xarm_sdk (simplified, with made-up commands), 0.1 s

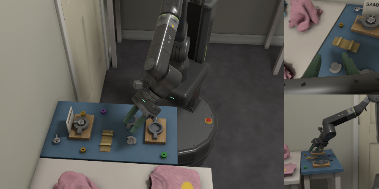R 600 94 872, 69 -28 -67, -50 -85 -15, 48. Base. Camera 1190 514 1792, -58 -37 -72, -53 85 0
arm.set_servo_cartesian([599.7, 93.7, 872.1, -167.4, -46.8, -39.4])
arm.set_gripper_position(370)
base.move(0.0, 0.0, 0.0)

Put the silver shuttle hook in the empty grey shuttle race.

arm.set_servo_cartesian([603.5, 96.3, 851.2, -174.5, -42.6, -41.0])
base.move(-0.1, 0.1, 0.0)
